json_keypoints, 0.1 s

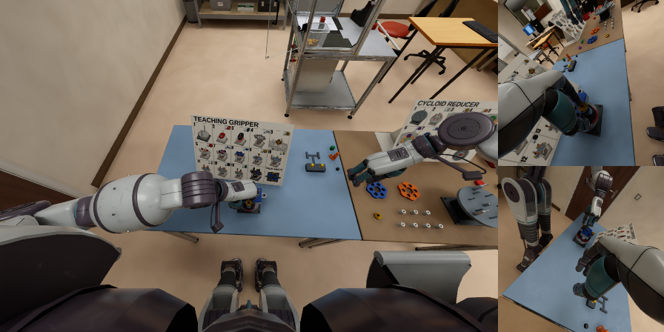R 343 -399 221, -1 0 -100, 0 100 0, 28, tips 21 34 154, 34 82 154, 9 82 154. L 295 17 127, 0 -1 -100, -50 87 -1, 19, tips 22 -32 153, 22 -89 155, 9 -54 93. Base. Head 0 60. Camera 99 2 748, 50 0 -87, 0 -100 0
{"right": {"points": [344.2, -398.7, 340.8, 343.0, -423.4, 220.9, 343.0, -375.2, 220.6], "thumb": [21.4, 33.7, 153.5], "index": [33.6, 82.3, 154.5], "middle": [8.9, 82.2, 154.3]}, "left": {"points": [295.1, 18.1, 247.4, 285.2, 34.0, 127.3, 304.5, 0.4, 127.5], "thumb": [21.6, -32.3, 153.1], "index": [21.9, -89.2, 155.3], "middle": [8.8, -53.9, 92.8]}, "base": [0.0, 0.0, 0.000], "head": [-0.001, 1.051]}

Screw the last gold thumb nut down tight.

{"right": {"points": [343.6, -399.9, 340.3, 342.5, -424.5, 220.5, 342.5, -376.2, 220.2], "thumb": [21.5, 33.8, 153.9], "index": [33.6, 82.6, 154.6], "middle": [8.9, 82.7, 155.1]}, "left": {"points": [285.1, 12.3, 247.0, 275.6, 27.5, 127.0, 293.3, -3.7, 127.0], "thumb": [21.1, -31.9, 153.1], "index": [23.1, -83.6, 154.5], "middle": [8.8, -53.9, 92.9]}, "base": [-0.3, -0.2, 0.000]}
